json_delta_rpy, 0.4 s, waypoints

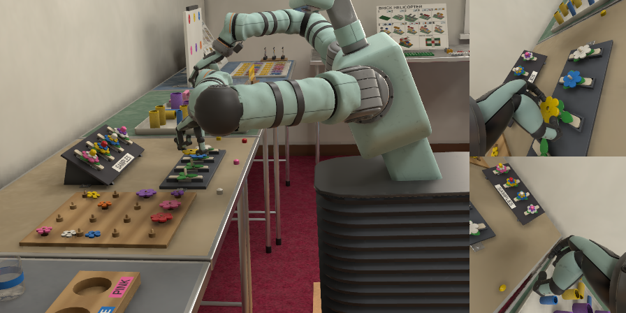R 548 -266 152, 0 0 -100, 98 18 0, 17, tips 14 18 90, 14 60 91, 6 36 62. L 530 70 49, 0 -1 -100, -87 50 0, 20, tips 13 -16 91, 14 -60 91, 5 -37 53. Base. Camera 205 1478 453, 15 -95 -28, -99 -14 -4

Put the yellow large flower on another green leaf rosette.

{"right": {"position": {"x": 0.0, "y": 0.1, "z": 0.0}, "grip": 0.21, "index": {"index_x": 0.0, "index_y": 0.0, "index_z": -0.1}, "middle": {"middle_x": 0.0, "middle_y": 0.1, "middle_z": -0.5}}, "left": {"position": {"x": -0.5, "y": 0.9, "z": -5.6}, "rotation": {"roll": -0.9, "pitch": 0.8, "yaw": 0.5}, "grip": 0.06, "thumb": {"thumb_x": 0.3, "thumb_y": -4.3, "thumb_z": -1.5}, "index": {"index_x": 1.0, "index_y": 6.8, "index_z": -2.0}, "middle": {"middle_x": 0.0, "middle_y": -0.1, "middle_z": 0.0}}, "base": {"forward": 0.0, "left": 0.1, "turn_left": 0.0}}
